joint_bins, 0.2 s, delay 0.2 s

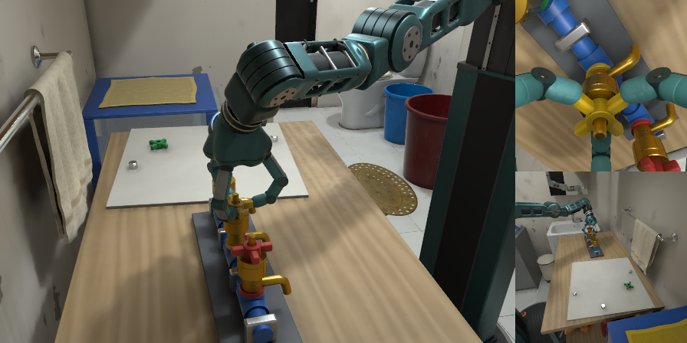R joints -13 71 25 -41 -100 -90, 665 61 117, -1 -1 -100, -11 99 -1, 38, tips 0 -26 134, 23 13 135, -25 14 135. Torso joints 634. Base. Camera 968 602 504, -47 -75 -46, -85 53 0

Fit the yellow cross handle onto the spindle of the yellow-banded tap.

128 129 125 128 130 129 72 128 126 129 129 129 128 126 129 129 128 128 128 128
